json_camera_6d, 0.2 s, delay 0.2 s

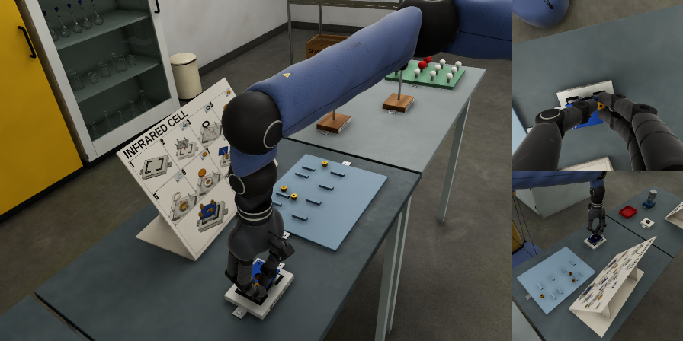R 6 217 796, 4 80 59, -78 40 -49, 0, tips 0 -11 176, 15 9 178, -15 12 178. Camera 684, -10 -82 -57
{"arm": {"position": [0.006, 0.217, 0.796], "rotation": [0.628, 0.440, -0.643, -0.777, 0.401, -0.485], "gripper": 0.000, "thumb": [0.000, -0.011, 0.176], "index": [0.015, 0.009, 0.178], "middle": [-0.015, 0.012, 0.178]}}

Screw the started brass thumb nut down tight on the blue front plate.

{"arm": {"position": [0.007, 0.218, 0.794], "rotation": [-0.093, 0.594, -0.799, -0.995, -0.022, 0.100], "gripper": 0.000, "thumb": [0.000, -0.007, 0.174], "index": [0.015, 0.007, 0.176], "middle": [-0.015, 0.007, 0.176]}}
